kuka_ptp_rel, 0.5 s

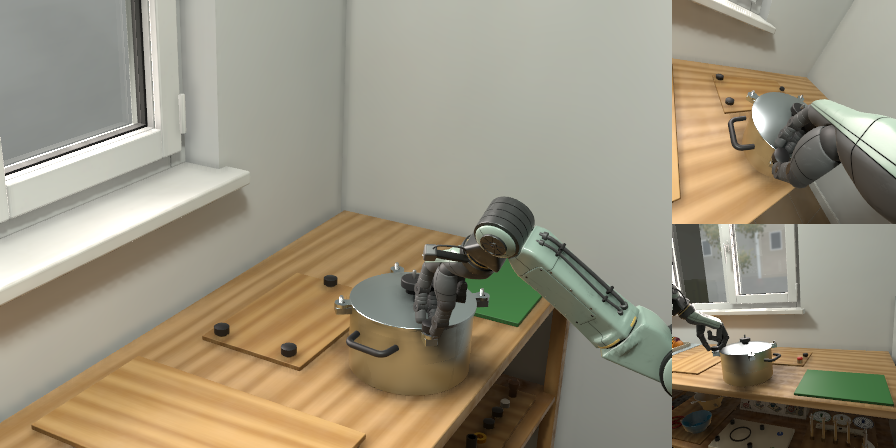R joints -36 -7 136 -34 -102 57, 446 139 939, 13 11 -99, 84 -54 5, 24, tips 18 35 149, 31 77 150, 8 79 150, -13 50 70. Torso joints 665. Base. Camera -448 1210 1662, 67 -64 -37, -68 -73 2

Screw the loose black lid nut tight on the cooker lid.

PTP_REL {A1 8.56, A2 -2.40, A3 3.00, A4 15.30, A5 8.42, A6 -25.54}
GRIP(30.9)
SET_thumb({thumb_x -0.1, thumb_y -3.7, thumb_z 0.2})
SET_index({index_x -0.6, index_y 3.2, index_z 0.3})
SET_middle({middle_x 0.0, middle_y 3.3, middle_z 0.2})
